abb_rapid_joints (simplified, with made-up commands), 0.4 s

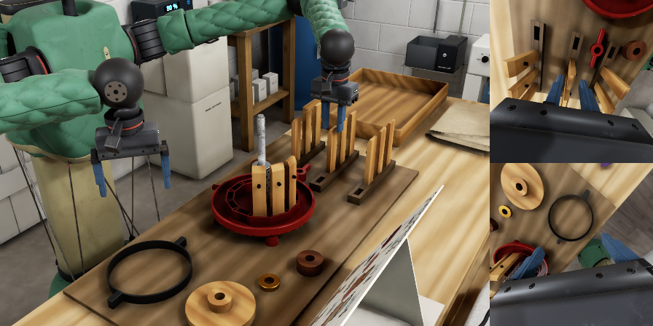R joints 107 55 -92 102 -78 99 -96, 767 -325 1096, 0 0 -100, -59 -81 0, 110. L joints 110 45 -105 95 103 -88 -35, 832 249 1029, 0 0 -100, -99 -12 0, 30. Torso joints 572. Camera 1528 -812 1629, -60 63 -49, 73 68 -3
T_ROB_R: MoveAbsJ [106.7,54.9,-91.6,101.8,-78.5,99.3,-96.0], v10, fine, tool0;
T_ROB_R: g_MoveTo 110.0;
T_ROB_L: MoveAbsJ [109.7,44.6,-104.7,94.8,103.2,-88.0,-34.9], v10, fine, tool0;
T_ROB_L: g_MoveTo 30.0;
Set_torso [572.4];

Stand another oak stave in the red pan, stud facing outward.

T_ROB_L: MoveAbsJ [108.5,44.7,-105.9,95.3,102.1,-86.0,-34.6], v80, fine, tool0;
T_ROB_L: g_MoveTo 0.0;
